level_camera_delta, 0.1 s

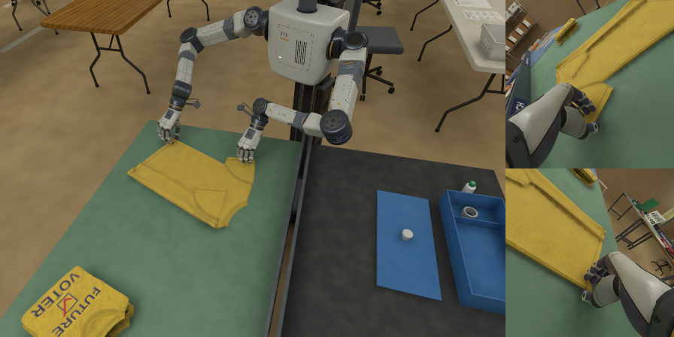R -360 953 1120, -3 100 -5, -56 -5 -82, 19, tips 14 28 125, 21 61 126, 4 62 126, -13 62 122, -27 66 110. L -36 953 1002, -3 100 -4, 56 5 83, 20, tips 15 -26 125, 21 -61 125, 4 -62 125, -13 -60 122, -28 -65 110. Camera 1769, 0 71 70, 100 0 0

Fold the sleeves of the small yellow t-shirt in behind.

R499503498501500500490t501505500i500494500m500494500r500495500l500494499 L498502497500500500489t500493499i500505500m500505500r500506500l500506500
